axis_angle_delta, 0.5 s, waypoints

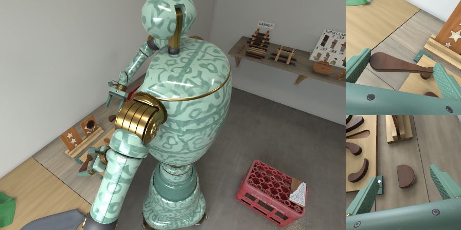R 483 -124 872, 8 74 -67, 99 -11 0, 85. L 361 256 892, 83 26 -50, 30 -95 -1, 103. Base. Camera -159 528 1667, 25 -66 -71, -93 -38 3

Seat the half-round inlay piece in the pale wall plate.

right rotation: -0.43 -0.90 0.05 0.1
left position: 0.4 -4.8 0.8; rotation: 0.00 -0.11 -0.99 34.7; gripper: 9.2
base: 0.0 0.0 0.0
